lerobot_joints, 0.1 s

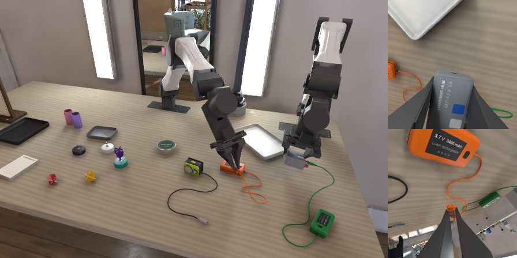R joints 39 44 63 34 77 10, 475 94 70, 34 56 -76, -61 74 28, 10. L joints 4 10 103 59 82 3, 359 253 75, 11 -14 -98, 5 99 -14, 52. Camera 1085 175 560, -81 -28 -52, -33 94 1
{"right_j1.pos": 39.0, "right_j2.pos": 43.8, "right_j3.pos": 62.9, "right_j4.pos": 34.4, "right_j5.pos": 77.2, "right_j6.pos": 9.7, "right_grip.pos": 14, "left_j1.pos": 4.2, "left_j2.pos": 10.4, "left_j3.pos": 103.4, "left_j4.pos": 59.2, "left_j5.pos": 82.2, "left_j6.pos": 2.6, "left_grip.pos": 69}

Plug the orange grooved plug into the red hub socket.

{"right_j1.pos": 37.9, "right_j2.pos": 42.1, "right_j3.pos": 66.5, "right_j4.pos": 28.5, "right_j5.pos": 73.2, "right_j6.pos": 15.0, "right_grip.pos": 0, "left_j1.pos": 5.1, "left_j2.pos": 5.2, "left_j3.pos": 107.5, "left_j4.pos": 54.4, "left_j5.pos": 80.3, "left_j6.pos": -1.1, "left_grip.pos": 55}
